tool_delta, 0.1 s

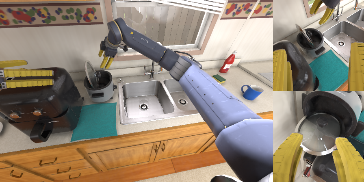R -205 335 628, -52 80 30, 22 46 -86, 63. L -334 213 327, 36 44 82, 91 3 -41, 110. Camera 640, 0 68 73, 100 0 0

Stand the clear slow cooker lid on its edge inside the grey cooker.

done
